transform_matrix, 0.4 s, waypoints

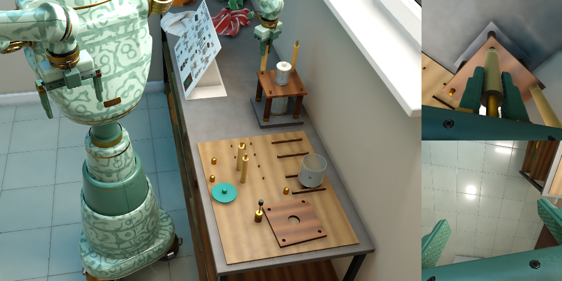R 430 -180 617, 1 0 -100, 0 100 0, 110. L 83 680 285, 0 1 -100, -15 99 1, 21. Base. Camera 1282 -358 1314, -59 39 -70, 53 85 3
right matrix: -1.000 -0.001 0.010 0.430 -0.001 1.000 -0.005 -0.180 -0.010 -0.005 -1.000 0.617; gripper: 0.110
left matrix: -0.989 -0.146 0.002 0.083 -0.146 0.989 0.006 0.680 -0.003 0.005 -1.000 0.285; gripper: 0.021
base: 0.000 0.000 0.000

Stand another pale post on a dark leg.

right matrix: -1.000 0.000 -0.001 0.430 0.000 1.000 0.000 -0.181 0.001 0.000 -1.000 0.617
left matrix: -0.991 -0.134 0.003 0.081 -0.134 0.991 0.008 0.679 -0.004 0.008 -1.000 0.277; gripper: 0.010
